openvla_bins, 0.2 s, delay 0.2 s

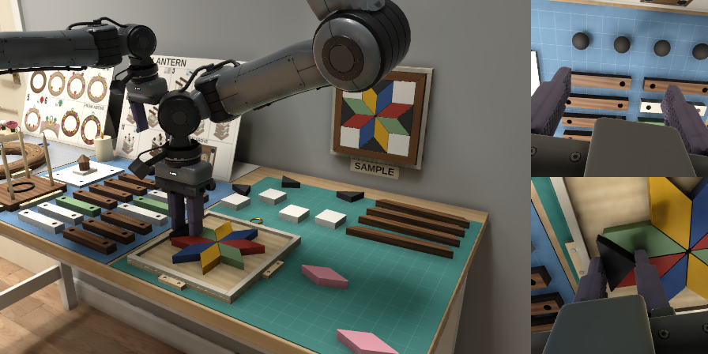R -144 88 846, 0 94 35, 85 18 -50, 31. L -263 -116 1107, 10 88 47, 79 22 -58, 94. Base. Camera 1219, -1 -94 -35

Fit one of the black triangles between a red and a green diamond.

129 129 127 129 128 127 126 128 128 128 128 128 128 255 128 128 128
